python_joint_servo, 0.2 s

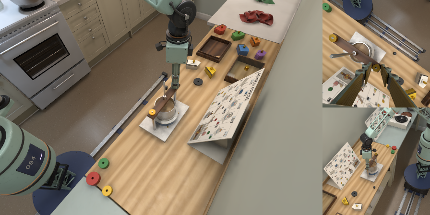R joints -26 43 89 0 48 29, 803 374 1010, 0 0 -100, 6 100 0, 37. Torso joints 161. Base. Camera 788 -196 1626, -6 55 -83, 100 6 -3
arm.servo_j([-0.451, 0.759, 1.545, -0.002, 0.838, 0.515])
arm.gripper.move(0.037)
torso.move(0.161)
base.move(0.000, 0.000, 0.000)

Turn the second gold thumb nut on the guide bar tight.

arm.servo_j([-0.451, 0.758, 1.546, -0.003, 0.837, 0.179])
